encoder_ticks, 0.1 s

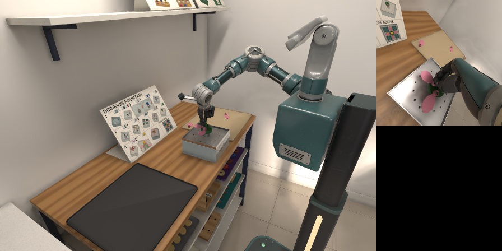R joints 114 7 -113 97 91 -98 145, 502 23 1035, 0 2 -100, 48 -88 -2, 0, tips 15 45 123, 24 48 124, 5 48 123, -10 40 59, -21 40 54. Torso joints 707. Base. Camera -127 785 1565, 61 -63 -48, -73 -68 -3
3340,2133,767,3153,3080,930,3696,0,15,45,123,24,48,124,5,48,123,-10,40,59,-21,40,54,707,0,0,2048

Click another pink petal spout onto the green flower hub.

3323,2125,755,3151,3079,940,3698,0,20,79,104,18,34,116,5,35,114,-10,41,57,-21,41,52,706,0,0,2048
